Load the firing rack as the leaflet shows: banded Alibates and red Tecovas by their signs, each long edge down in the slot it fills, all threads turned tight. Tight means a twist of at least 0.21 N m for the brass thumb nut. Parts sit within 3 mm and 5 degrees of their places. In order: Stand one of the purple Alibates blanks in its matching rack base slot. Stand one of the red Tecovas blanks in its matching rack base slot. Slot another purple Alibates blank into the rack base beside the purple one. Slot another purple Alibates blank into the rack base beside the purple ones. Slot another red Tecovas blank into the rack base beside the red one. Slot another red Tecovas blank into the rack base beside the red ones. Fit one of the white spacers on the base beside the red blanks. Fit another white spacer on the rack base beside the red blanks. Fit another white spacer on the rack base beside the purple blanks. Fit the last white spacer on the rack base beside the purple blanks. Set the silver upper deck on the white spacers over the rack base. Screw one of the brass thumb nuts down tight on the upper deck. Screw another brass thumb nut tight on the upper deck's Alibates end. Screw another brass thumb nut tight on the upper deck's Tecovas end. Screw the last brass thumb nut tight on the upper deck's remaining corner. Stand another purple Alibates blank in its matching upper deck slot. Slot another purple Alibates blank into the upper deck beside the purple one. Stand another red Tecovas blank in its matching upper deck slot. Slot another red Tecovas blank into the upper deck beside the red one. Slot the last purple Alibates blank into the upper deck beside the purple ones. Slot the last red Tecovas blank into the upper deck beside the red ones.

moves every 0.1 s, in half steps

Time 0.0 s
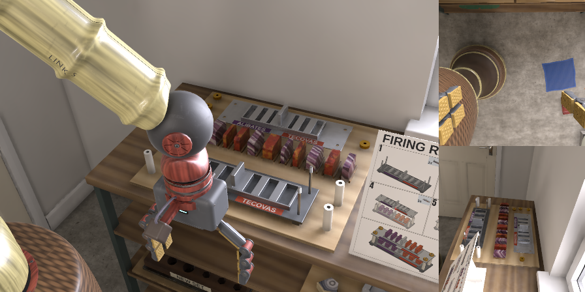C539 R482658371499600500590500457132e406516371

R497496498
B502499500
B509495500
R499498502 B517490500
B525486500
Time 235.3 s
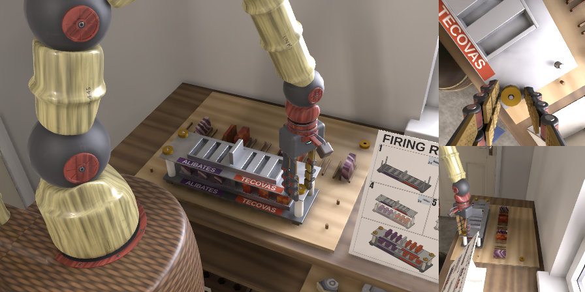C539 R532707463500600500579500561036e489546436

R497496498500388500500
R498496499501386498500
R497498501499386497463
R496498500498388499500
R496496500500396500500
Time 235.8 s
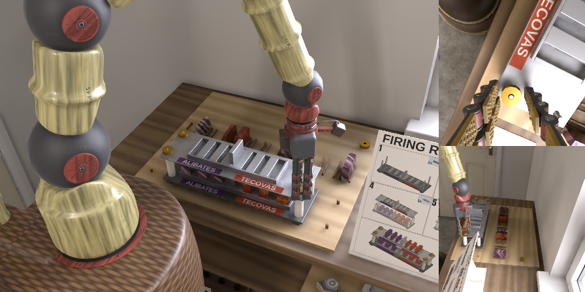C539 R532707463500600500488501599036e488546436

R497498498500432500500
hold
hold
hold
hold
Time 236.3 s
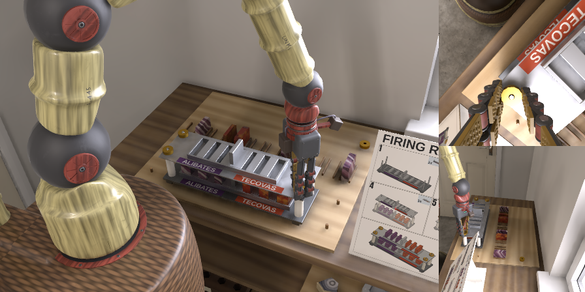C539 R532707463500600500468500595027e488546436

hold
R497496501500540500500
R498496499500582500500
R498496499500600500500
R498496499501602498500
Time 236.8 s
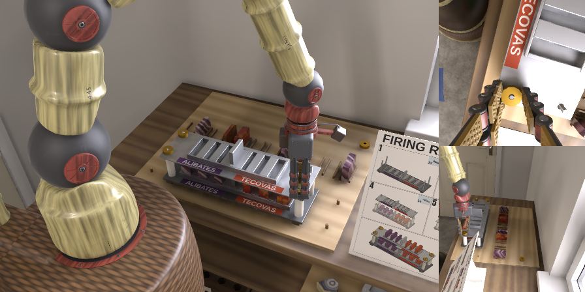C539 R532707463500600499524501597026e488546436

R498496499501600498500
R498496499500600500500
R498498499500600500500
R498498499501602498500
R498498499501602498500
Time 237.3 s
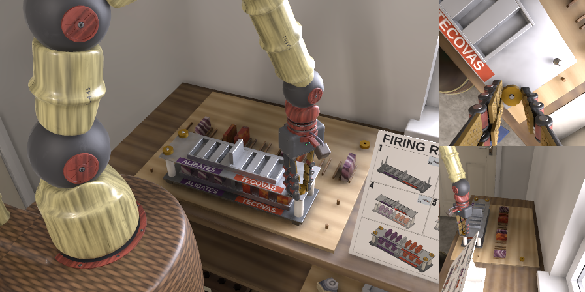C539 R532707462500600500592500539026e488546436

R498498499500600500500
R498498499500590500500
R498498499501582498500
R498498499501578498500
R500498500501578498500
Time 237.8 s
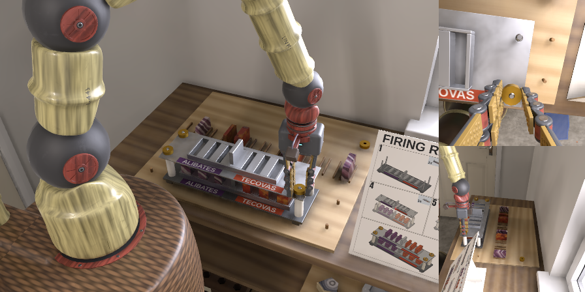C539 R531707462500600499593500463026e488546436

R500498500500578500500
R500498500501578498500
R500498500501580498500
R502498501501582498500
R502498501501580498500
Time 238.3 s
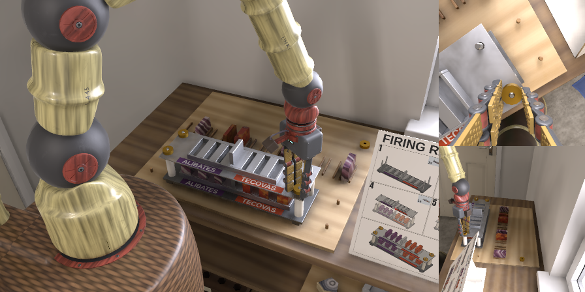C539 R531707462500600500547500412027e488546436

R503498499501580498500
R503496499501580498500
R503496499501580498500
R501496498501580498500
R499498497500580500500
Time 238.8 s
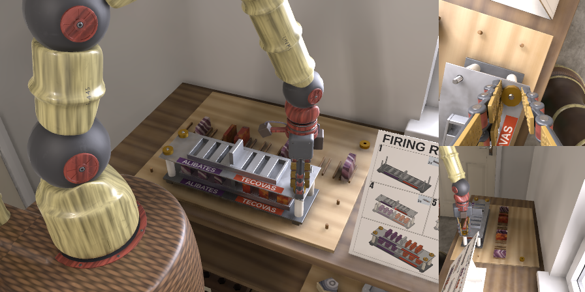C539 R532707462500600500479500402027e488546436

R497496498500578500500
R498496499501578498500
R499498497501580498500
R500496496500574500500
R500496496500550500500
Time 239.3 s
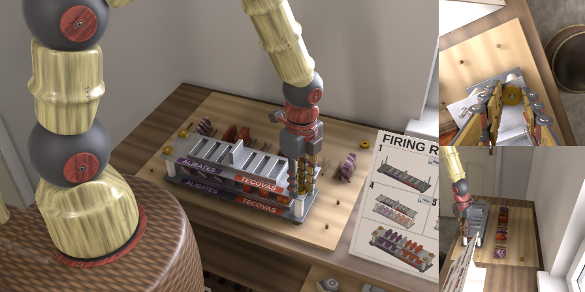C539 R532707462500600500423500436027e488546436

hold
hold
hold
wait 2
R495496502
R494494503
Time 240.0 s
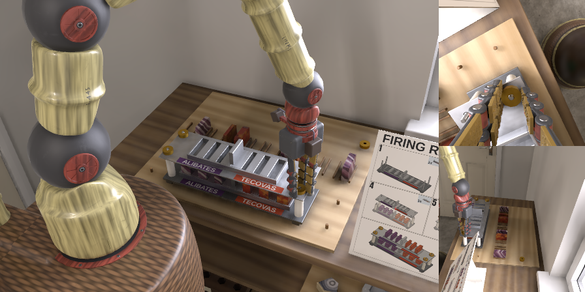C539 R532707462500600500421500439026e488546436

hold
hold
R494494503500520500500
R494494503500540500500
R496494503503550499500
